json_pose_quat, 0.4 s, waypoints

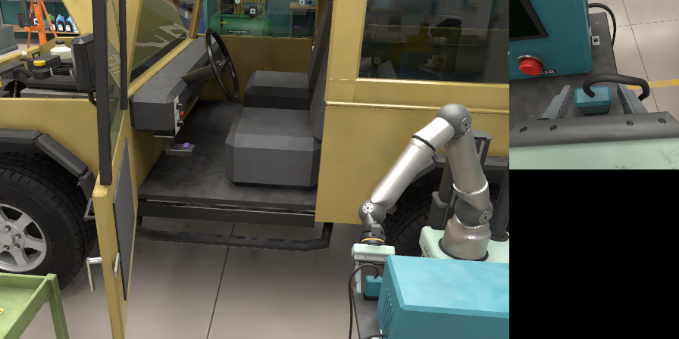R 451 -384 981, 78 0 -63, 0 -100 0, 70. Base. Camera 1460 -634 1802, -90 -7 -43, -9 100 3
{"arm": {"position": [0.451, -0.384, 0.981], "rotation": [0.000, -0.903, 0.001, -0.430], "gripper": 0.070}, "base": [0.000, 0.000, 0.000]}

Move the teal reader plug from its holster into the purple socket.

{"arm": {"rotation": [-0.002, -0.903, 0.005, -0.430], "gripper": 0.030}}
